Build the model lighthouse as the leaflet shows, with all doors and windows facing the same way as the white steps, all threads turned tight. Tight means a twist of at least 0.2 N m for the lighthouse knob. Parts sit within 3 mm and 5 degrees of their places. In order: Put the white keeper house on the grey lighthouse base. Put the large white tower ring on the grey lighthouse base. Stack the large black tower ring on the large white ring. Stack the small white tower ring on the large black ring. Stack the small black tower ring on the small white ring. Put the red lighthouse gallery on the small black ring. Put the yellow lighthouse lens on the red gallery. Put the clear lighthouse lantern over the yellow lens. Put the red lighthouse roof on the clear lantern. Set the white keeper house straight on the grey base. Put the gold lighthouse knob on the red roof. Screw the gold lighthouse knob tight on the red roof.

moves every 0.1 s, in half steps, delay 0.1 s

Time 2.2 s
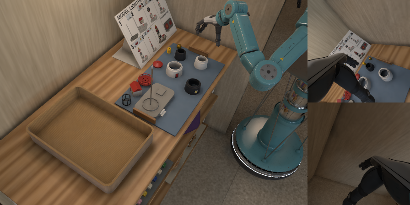C551 R701689602500600500440500580096t515488623i521606624m504606625e770689576 L570683500500600500560500420096t515512623i521394624m504394625e605661416

hold
B497503499
B490510496
B481520492
B473529488
B466537485
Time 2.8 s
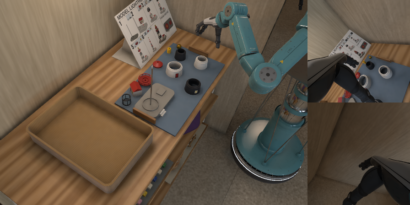C551 R702690594500600500441500581096t515488623i521606624m504606625e770689569 L569683495500600500559500419096t515512623i521394624m504394625e603661412

B461542483
B458544482
B458544482
B461541483
B466536485
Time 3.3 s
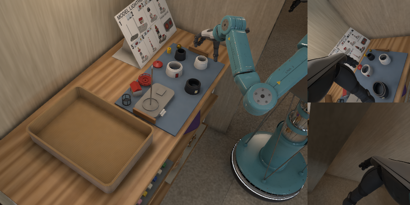C551 R703689560500600500447500585096t515488623i521606624m504606625e769689528 L563683470500600500553500415096t515512623i521394624m504394625e591661384

B473529488
B481521491
B490511495
B496506499
B495511500
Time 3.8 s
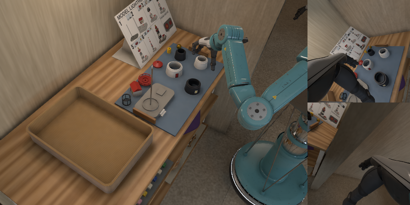C551 R702689547500600500449500586096t515488623i521606624m504606625e767689513 L560683461500600500551500414096t515512623i521394624m504394625e585661374

B488523500
B481535500
B476545500
B474551500
B472554500
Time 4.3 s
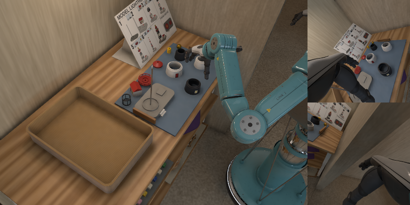C551 R691689528500600500449500586096t515488623i521606624m504606625e756689495 L549682443500600500551500414096t515512623i521394624m504394625e573661355

B472553499
B474550499
B478543500
B483533500
B489522500
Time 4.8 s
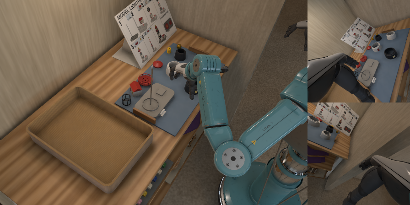C551 R675689504500600500449500586096t515488623i521606624m504606625e741689470 L533683418500600500551500414096t515512623i521394624m504394625e558661331

B495510500
B502506505
B509512515
B515523528
B520534539
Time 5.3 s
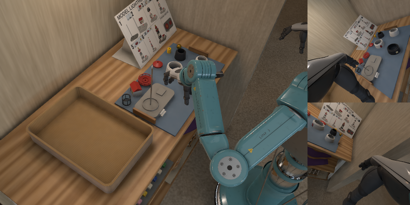C551 R663690502500600500446500584096t515488623i521606624m504606625e729689471 L525682411500600500554500416096t515512623i521394624m504394625e553661324

B524543549
B527549556
B529553561
B530556564
B530556564
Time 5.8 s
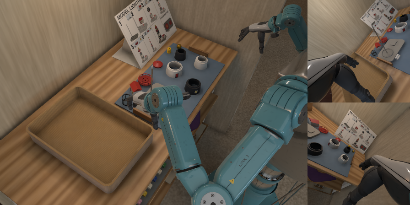C551 R608690495500600500429500570096t515488623i521606624m504606625e679689480 L492683376500600500571500430096t515512623i521394624m504394625e539661298

B529553560
B527547555
B523540547
B519532538
B513522526
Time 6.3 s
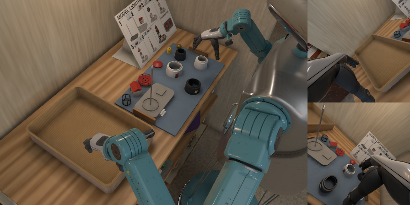C551 R559689479500600500417500555096t515488623i521606624m504606625e633689478 L470683339500600500583500445096t515512623i521394624m504394625e531661272

B507512514
hold
hold
hold
hold
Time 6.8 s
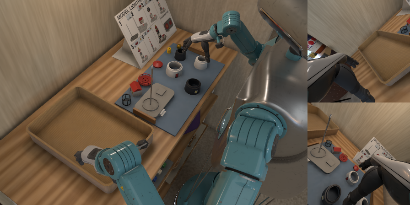C551 R555689476500600500415500553096t515488623i521606624m504606625e628689477 L468682335500600500585500447096t515512623i521394624m504394625e530661269

hold
hold
hold
R494500503e499494506 L494500505
R487500507e498488516 L485500510
R476500517e492482523 L472500519
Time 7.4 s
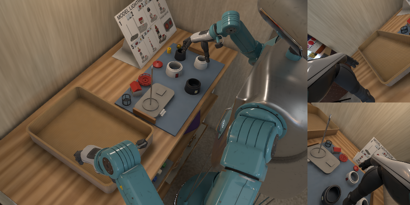C551 R553689476500600500415500553096t515488623i521606624m504606625e627689477 L467683335500600500585500447096t515512623i521394624m504394625e530661269

R466500524e482484520 L460500526
R460500524 L453500529
R462500522 L455500529
R472500517 L466500522
R483500512 L479500512
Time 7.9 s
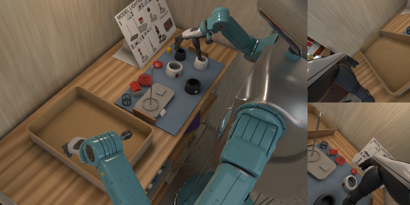C551 R544690482500600500415500553096t515488623i521606624m504606625e621685481 L456683342500600499585499447096t515512623i521394624m504394625e518648271

L491500507
R498500502
hold
R500500500
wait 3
R500498500 L500498500
Re492506505 Le498500498
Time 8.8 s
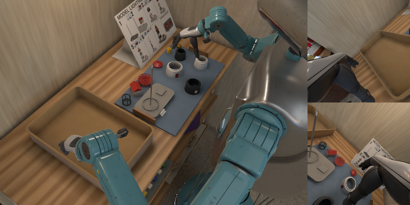C551 R543689483500600500415500553096t515488623i521606624m504606625e621685481 L455683343500600500585500447096t515512623i521394624m504394625e517648272

R500498500e487512509 Le496504498
Re481518510 L500500500e496510498
Re477520512 Le494514499
R500498500e473522515 L500498500e492520501
Re469524515 Le492524501
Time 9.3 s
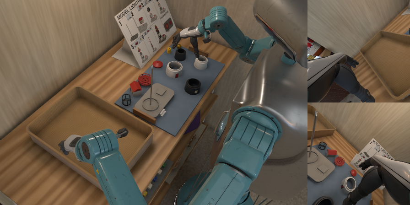C551 R543689483500600500415500553096t515488623i521606624m504606625e616690484 L455682343500600500585500447096t515512623i521394624m504394625e515651271

Re468522519 Le490524501
Re478508536 Le490526503
Re489490553 Le490528503
Re496480559 Le488528503
Re493482553 Le488528505
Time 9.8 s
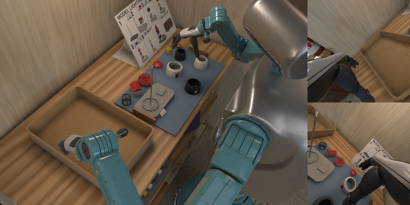C551 R543689483500600500415500553096t515488623i521606624m504606625e611690494 L455682343500600500585500447096t515512623i521394624m504394625e513658272

R500500500e492486543 L500500500e488526505
Re494488535 Le490522503
R500500500e495490529 Le490518503
Re494494523 L500502500e492514503
R500502500 Le494510503
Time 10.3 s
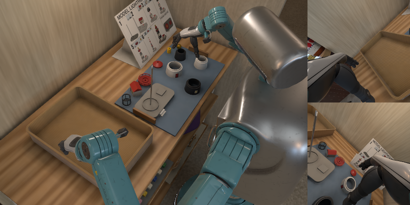C551 R543689483500600500415500553096t515488623i521606624m504606625e610688502 L455682343500600500585500447096t515512623i521394624m504394625e510663273

hold
hold
hold
hold
hold
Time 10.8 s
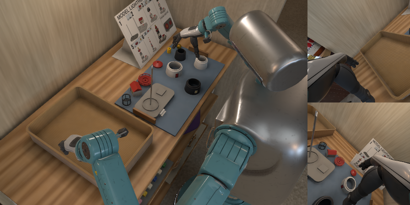C551 R543689483500600500415500553096t515488623i521606624m504606625e609688504 L455682343500600500585500447096t515512623i521394624m504394625e510664273

hold
hold
R490506497500496500500t500505501i500495501m500494500e501492506
R475512493500490498500t500511501i500489501m500489500e497488506
R454524487498480496500t500511501i500488501m500488500e488486505
R434534481495470494500t500512500i500488500m500488500e478486502
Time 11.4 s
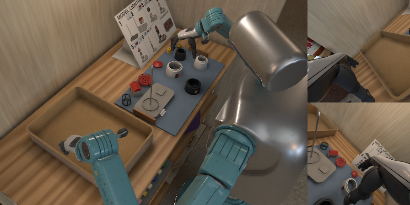C551 R540691482501600500413501549087t515496624i521597626m504598625e608686504 L455683343500600500585500447096t515512623i521394624m504394625e510665274

R415544477495462492500t500512500i500489500m500488500e457500492
R403550472497458492500i500495500m500497500e440512480
R398554468497454492500t500502500i500499500m500499500
R398554468499454492500t500502500i500499500m500499500
R398554470499454492500t501516499i500489499m500493499
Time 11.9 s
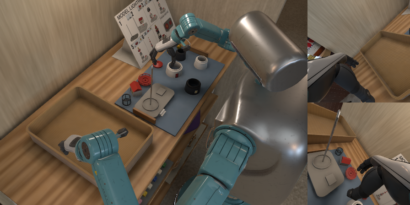C551 R517703475510600498402510515065t515508624i521587626m504588625e596687501 L455682343500600500585500447096t515512623i521394624m504394625e510665273

R400552470499454492500t500501500i500499500m500498500
R404554470501456492500t500506500i500496500m500497500e420506446
R413556471501458494500t499493500i500504500m500500501
R429558475501462494500
R446552483502470496500
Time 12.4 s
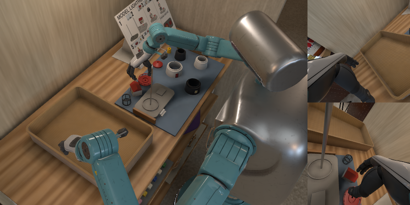C551 R492719467519598505406519474057t515512624i521583625m504584626e572687486 L455683343500600500585500447096t515512623i521394624m504394625e510665273

R467538489502480498500
R483524494502488500500
R494512497
hold
hold
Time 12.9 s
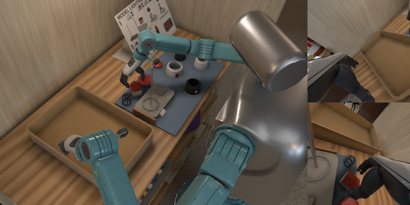C551 R487725466519598507409521464059t515510624i521584625m504584626e568687482 L455683343500600500585500447096t515512623i521394624m504394625e510665273

R500500502500498500500
hold
R500500500500500500500
R500504498
R500510500
R500520500
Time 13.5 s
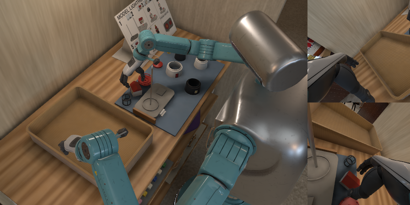C551 R487725466519598508409521464059t515510624i521584625m504584626e568687482 L455683343500600500585500447096t515512623i521394624m504394625e510665273

R502532500
R502538500
R500538502
R500532500
R502524500
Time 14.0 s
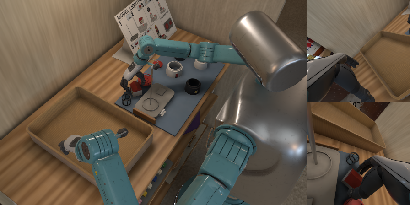C551 R487732466519598508409521464059t515510624i521584625m504584626e569690481 L455683343500600500585500447096t515512623i521394624m504394625e510665273

R500512500t500506500i500495500m500495499
hold
Ri500495500m500495500
Rt500504500i500495500m500495500
Rt500504500i500495500m500495500
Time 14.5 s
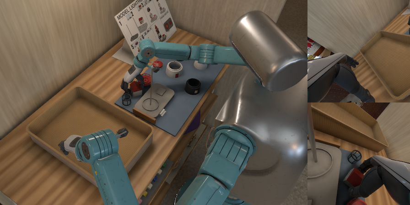C551 R487736466519598508409521464049t515515624i521579625m504579625e569692481 L455683343500600500585500447096t515512623i521394624m504394625e510665273

Ri500495500m500495500
Rt500499500i500495500m500495500
Rt500502500i500499500m500499500
Rt501510499i500496499m500499499
Rt501517498i500493499m500498499
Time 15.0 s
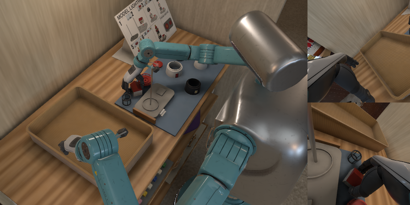C551 R487736466519598508409521464043t515516624i521574625m504575625e569692481 L455683343500600500585500447096t515512623i521394624m504394625e510665273

R500498500t501517497i500492498m500496498
R500492500t501516497i500489498m500493499
R500480500500496500500
R500466500500490500500
R500458500500478500500i499489498m500493498
